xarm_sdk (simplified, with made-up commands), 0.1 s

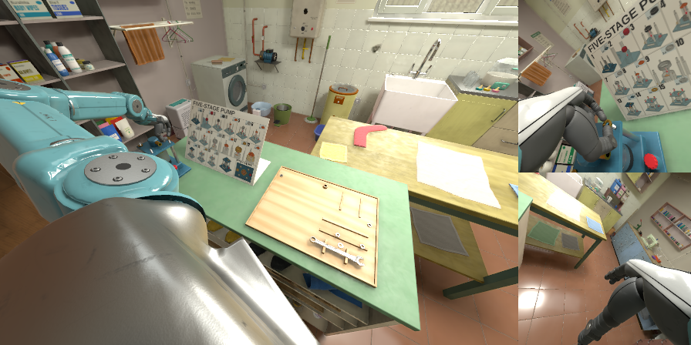R 371 -450 1142, 0 0 -100, 97 -24 0, 96, tips 15 -12 123, 21 106 124, 4 106 125. L 155 806 1040, 0 0 -100, -60 -80 0, 5, tips 18 -33 106, 18 -60 108, 6 -45 63. Base. Head 53 45. Camera 89 65 1459, 43 57 -70, 80 -60 0
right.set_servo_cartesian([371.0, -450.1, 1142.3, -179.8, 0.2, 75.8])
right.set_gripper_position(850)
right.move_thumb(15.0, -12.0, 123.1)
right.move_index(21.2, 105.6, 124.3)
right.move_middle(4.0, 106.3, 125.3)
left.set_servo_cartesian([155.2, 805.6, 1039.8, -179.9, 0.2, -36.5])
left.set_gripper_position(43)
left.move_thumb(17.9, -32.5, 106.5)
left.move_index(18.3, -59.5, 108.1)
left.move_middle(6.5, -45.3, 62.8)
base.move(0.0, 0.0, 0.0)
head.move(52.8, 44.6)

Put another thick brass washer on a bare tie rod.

right.set_servo_cartesian([370.9, -450.2, 1142.2, -179.8, 0.2, 75.8])
left.set_servo_cartesian([156.8, 807.6, 1039.3, -179.9, 0.2, -36.5])
left.set_gripper_position(0)
left.move_thumb(17.3, -35.5, 104.4)
left.move_index(19.3, -53.9, 105.4)
left.move_middle(6.5, -45.4, 62.8)
base.move(-0.1, 0.1, 0.0)
